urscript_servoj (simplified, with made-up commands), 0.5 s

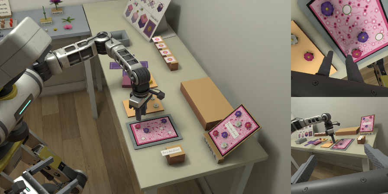R joints 6 19 37 139 -77 88 -25, 333 -201 180, 48 87 -7, 87 -49 -2, 110. L joints 100 46 -99 93 -83 88 28, 479 227 43, 0 0 -100, -32 -95 0, 30. Torso joints 288. Base. Camera 692 -667 929, -16 74 -65, 98 21 0
right: servoj([0.1016, 0.3322, 0.6489, 2.4204, -1.3464, 1.5361, -0.4401])
right: rq_move(0)
left: servoj([1.7515, 0.8051, -1.7254, 1.6294, -1.4454, 1.5404, 0.4858])
left: rq_move(185)
set_torso([0.288])
set_base([0.000, 0.000, 0.0000])

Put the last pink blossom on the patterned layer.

left: servoj([1.7502, 0.9669, -1.7233, 1.6035, -1.4696, 1.5698, 0.3406])
set_base([0.000, 0.000, -0.0001])
